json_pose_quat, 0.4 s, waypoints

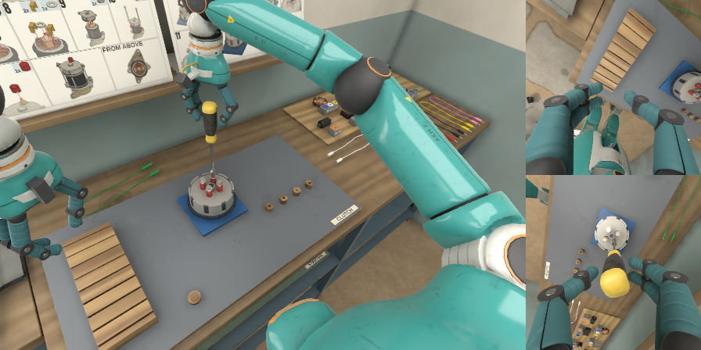R 594 -120 315, 0 -1 -100, 90 44 -1, 42, tips 0 -30 145, 12 29 147, -12 29 147. L 479 209 292, 0 0 -100, 50 -87 0, 30, tips 0 24 145, 12 -23 147, -12 -23 147. Base. Camera 130 133 692, 50 -47 -73, -60 -79 9
{"right": {"position": [0.594, -0.120, 0.315], "rotation": [0.001, 0.528, 0.850, -0.005], "gripper": 0.042, "thumb": [0.000, -0.030, 0.145], "index": [0.012, 0.029, 0.147], "middle": [-0.012, 0.029, 0.147]}, "left": {"position": [0.479, 0.209, 0.292], "rotation": [0.000, -0.967, -0.256, 0.002], "gripper": 0.030, "thumb": [0.000, 0.024, 0.145], "index": [0.012, -0.023, 0.147], "middle": [-0.012, -0.023, 0.147]}, "base": [0.000, 0.000, 0.000]}

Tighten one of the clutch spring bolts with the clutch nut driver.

{"right": {"position": [0.594, -0.120, 0.316], "rotation": [0.001, 0.530, 0.848, -0.005], "gripper": 0.029, "thumb": [0.000, -0.023, 0.145], "index": [0.012, 0.022, 0.147], "middle": [-0.012, 0.022, 0.147]}, "left": {"position": [0.478, 0.209, 0.292], "rotation": [0.002, -0.966, -0.257, 0.001], "index": [0.012, -0.022, 0.147]}}
